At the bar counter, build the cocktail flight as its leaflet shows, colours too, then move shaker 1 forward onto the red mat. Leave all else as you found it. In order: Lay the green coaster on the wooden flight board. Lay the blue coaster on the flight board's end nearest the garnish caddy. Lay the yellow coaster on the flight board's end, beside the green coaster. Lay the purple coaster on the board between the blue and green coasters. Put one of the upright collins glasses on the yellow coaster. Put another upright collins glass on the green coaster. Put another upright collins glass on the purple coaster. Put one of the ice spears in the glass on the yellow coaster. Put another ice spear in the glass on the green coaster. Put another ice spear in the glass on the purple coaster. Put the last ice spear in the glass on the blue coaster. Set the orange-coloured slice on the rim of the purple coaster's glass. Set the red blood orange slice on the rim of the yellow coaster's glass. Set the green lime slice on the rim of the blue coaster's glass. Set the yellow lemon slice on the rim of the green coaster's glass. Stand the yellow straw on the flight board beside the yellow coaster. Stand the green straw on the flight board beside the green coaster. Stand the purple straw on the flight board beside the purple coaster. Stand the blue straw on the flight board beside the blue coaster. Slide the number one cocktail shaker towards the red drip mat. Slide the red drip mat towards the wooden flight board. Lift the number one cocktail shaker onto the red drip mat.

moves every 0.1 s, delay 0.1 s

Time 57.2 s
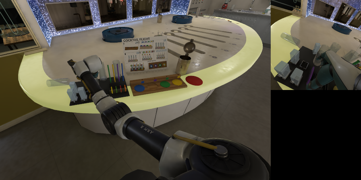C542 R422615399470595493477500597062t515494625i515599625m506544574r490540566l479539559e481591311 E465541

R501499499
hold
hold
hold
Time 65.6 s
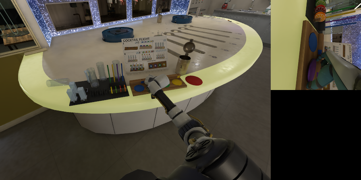C542 R531640421536574556416500554056t515497625i515593625m506545563r490543556l478542551e558614307 E465541

Rt500498500i500506500m500498507r500499503l501497503
Rm500499508r500498506l500498505
R499496499m500500506r500499504
R499487499m500501504r500500502l500500503
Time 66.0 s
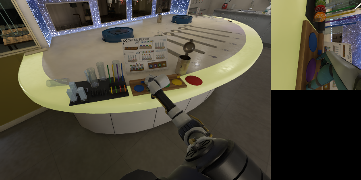C542 R531640421536574556416500554061t515494625i515598626m506543571r490541561l478539555e558614307 E465541

R500476499r500500502
R500471499m500500501r500500502l501500502
R499473499499500501500i500502499m500500501r500500502
R498480500498503504500i500501500r500500502l501500502
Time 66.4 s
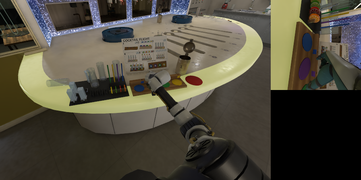C542 R531632421536574556416500554062t515494625i515599626m506544574r490541564l479539558e560612308 E465541

R496485500496505507500l500500501
R490487500494508510500i500499500
R484484501493510513500r500499501
R477482502492512515500
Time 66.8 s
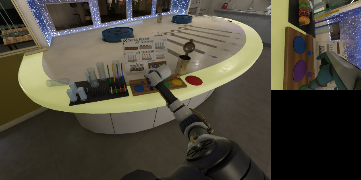C542 R528626421532581549421495561062t515494625i515599626m506544574r490541565l479539559e559609311 E465541

R473480502492512515500
R468477503492512515500
R464476503492512515500
R460475503492512515500
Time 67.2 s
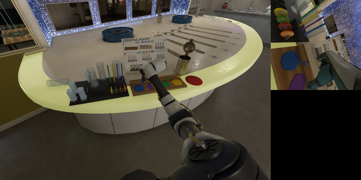C542 R517620422521591535434487574062t515494625i515599625m506544574r490540566l479539559e548608317 E465541

R457475503492512515500
R455473504492512515500
R453473504492512515500
R451473503492512515500
